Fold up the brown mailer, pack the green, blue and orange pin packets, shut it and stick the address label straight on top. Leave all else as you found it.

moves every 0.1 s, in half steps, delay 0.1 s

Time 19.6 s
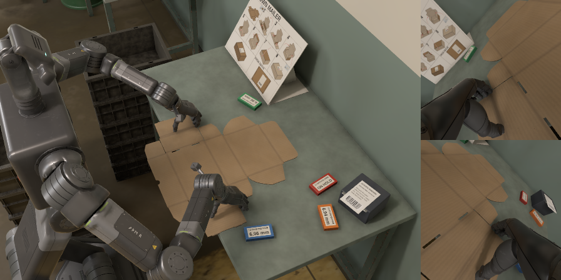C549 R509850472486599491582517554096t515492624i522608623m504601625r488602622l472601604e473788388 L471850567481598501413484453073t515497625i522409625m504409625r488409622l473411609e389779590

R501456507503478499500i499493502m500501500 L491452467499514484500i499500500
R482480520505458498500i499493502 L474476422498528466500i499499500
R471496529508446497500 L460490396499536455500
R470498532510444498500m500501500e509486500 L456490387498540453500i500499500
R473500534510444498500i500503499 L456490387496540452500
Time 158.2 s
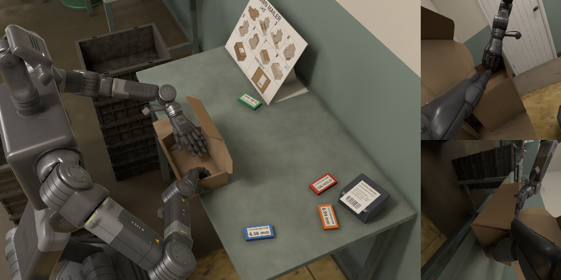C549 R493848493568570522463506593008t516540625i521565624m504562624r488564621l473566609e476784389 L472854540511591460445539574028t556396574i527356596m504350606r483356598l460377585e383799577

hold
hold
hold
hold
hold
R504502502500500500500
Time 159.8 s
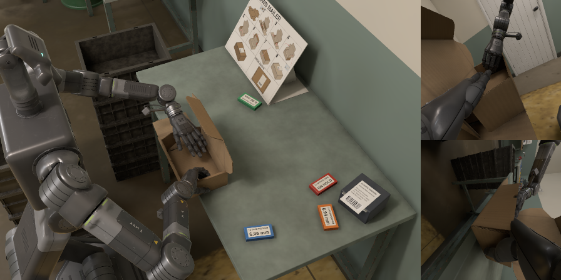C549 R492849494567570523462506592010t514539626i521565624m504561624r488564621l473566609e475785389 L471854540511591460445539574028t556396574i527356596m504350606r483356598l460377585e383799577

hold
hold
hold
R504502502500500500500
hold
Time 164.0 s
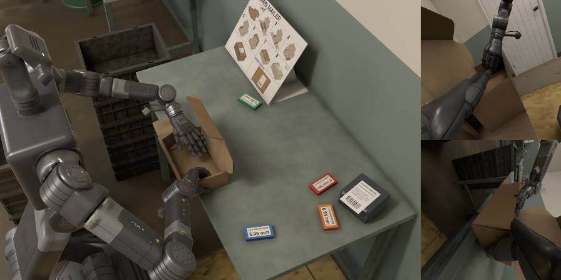C549 R493848493568570522463507593008t516541625i521565624m504562624r488564621l473566609e475785389 L471854540511591460445539574028t556396574i527356596m504350606r483356598l460377585e383799577

Rt502520492m500501500
Rm500501500
hold
hold
hold
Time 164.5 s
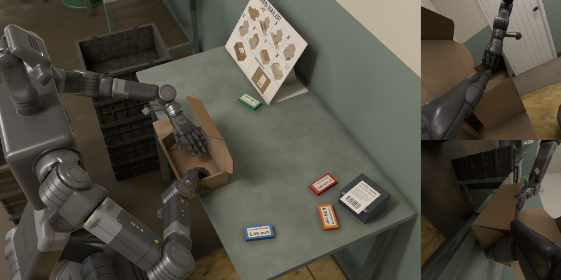C549 R492849494568570523462506592009t515539625i521565624m504562624r488564621l473566609e475785389 L471854540511591460445539574028t556396574i527356596m504350606r483356598l460377585e383799577

R504502502500500500500
hold
Rt503518493
Rt501516494m500498500
hold
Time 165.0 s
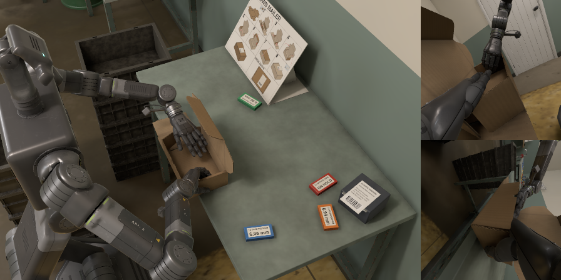C549 R493848493566572520464507593007t516542624i521565624m504563624r488564621l473566609e476784389 L472854540511591460445539574028t556396574i527356596m504350606r483356598l460377585e383800577

R497506505
R496520505507494490500
R495532502509492486500
R493534501t501518493m500499500
R496534498504494491500
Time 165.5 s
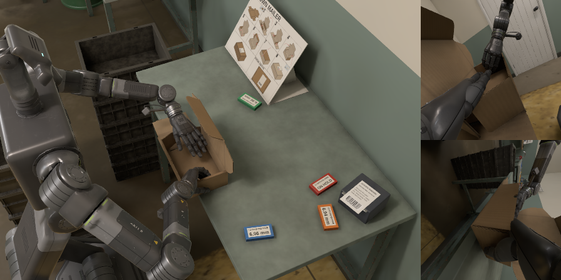C549 R492849494568570523462506593009t515540625i521565624m504561624r488564621l473566609e475785388 L471854540511591460445539574028t556396574i527356596m504350606r483356598l460377585e383799577

hold
hold
hold
hold
R504502502500500500500
hold
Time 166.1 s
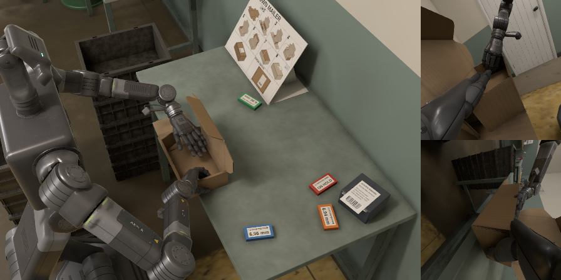C549 R492849493567571522462507592008t515540625i521565624m504561624r488564621l473566609e477783389 L471854540511591460445539574028t556396574i527356596m504350606r483356598l460377585e383799577

hold
Rt502516494m500498499
Rt501516494
hold
hold
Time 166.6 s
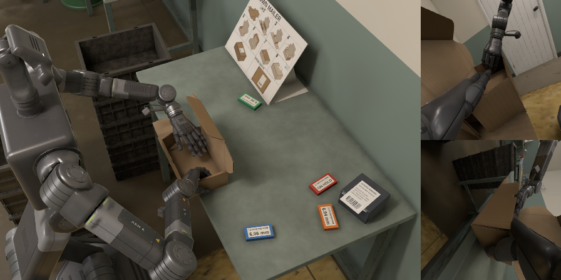C549 R493848493566572520463507593007t516542625i521565624m504563624r488564621l473566609e476784389 L472854540511591460445539574028t556396574i527356596m504350606r483356598l460377585e383799577

R496516505506494492500
R495530502509492486500t500516494
R493534501t501518493m500499500
hold
hold
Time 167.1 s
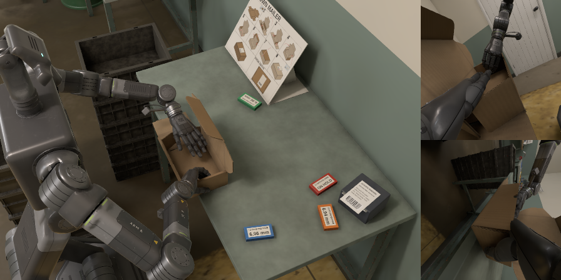C549 R492849493567571523462506592009t514540625i521565624m504561624r488564621l473566609e475785389 L471854540511591460445539574028t556396574i527356596m504350606r483356598l460377585e383799577

R498532499506494487500
hold
hold
hold
R504502502500500500500
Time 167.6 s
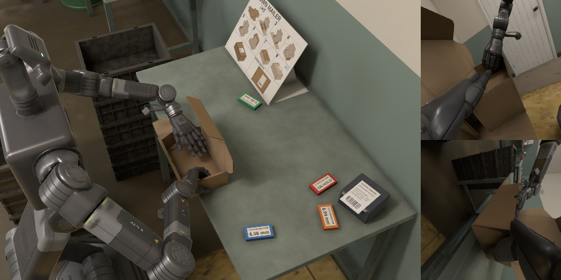C549 R492849494568570523462507592009t515540625i521565624m504561624r488564621l473566609e475785389 L471854540511591460445539574028t556396574i527356596m504350606r483356598l460377585e383799577

hold
Rt503518493m500499499
Rt502516494
hold
Rt501516494
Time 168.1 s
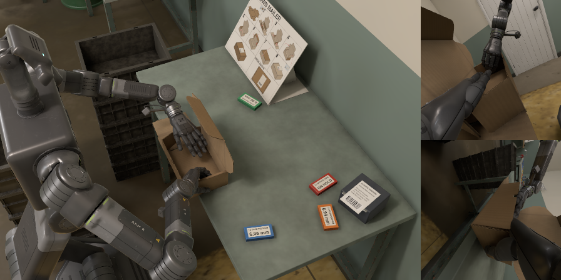C549 R493848493567572521463508593007t516543625i521565624m504563624r488564621l473566609e476784389 L472854540511591460445539574028t556396574i527356596m504350606r483356598l460377585e383800577

R496512505505496494500t500516494
R492526503508494488500
R491532500509492486500
Rt501518493
hold
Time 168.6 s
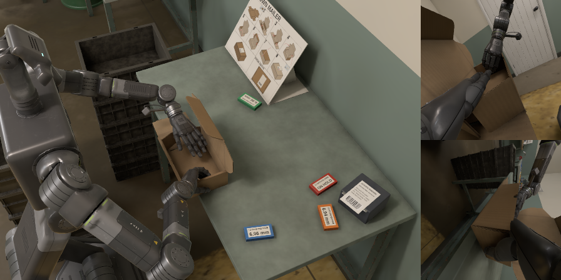C549 R492849494568569523462506592009t515540626i521565624m504561623r488564621l473566609e474786388 L471854540511591460445539574028t556396574i527356596m504350606r483356598l460377585e383799577

R496532498t502520492
Rm500501500
hold
hold
R504502502500500500500
hold
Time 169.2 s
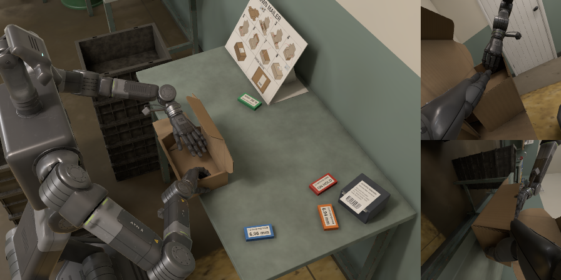C549 R492849493567571522462507592008t515540625i521565624m504562623r488564621l473566609e475785389 L471854540511591460445539574028t556396574i527356596m504350606r483356598l460377585e383799577

Rm500499500
Rt502516494
Rm500497500
R497508505505496494500t501516494
R494520504507494490500t500516494
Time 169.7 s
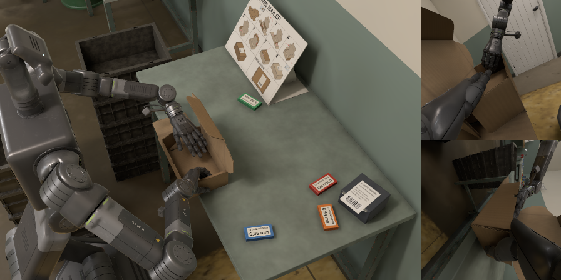C549 R493848493567572520463508593007t516542625i521565624m504563624r488564621l473566609e476784389 L472854540511591460445539574028t556396574i527356596m504350606r483356598l460377585e383799577

R493532501509492486500m500498499
R494534499t501518493m500500499
hold
hold
R496532498506494487500
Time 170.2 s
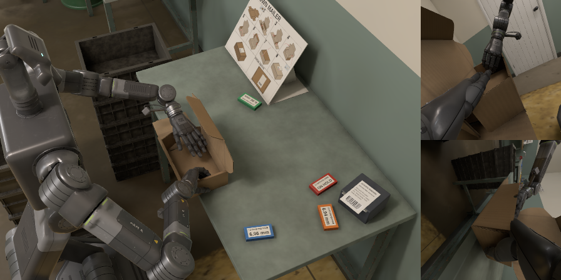C549 R493849494567570523462506592009t515540625i521565624m504562623r488564621l473566609e475785389 L471854540511591460445539574028t556396574i527356596m504350606r483356598l460377585e383799577

R496532498
hold
hold
hold
R504502502500500500500
hold
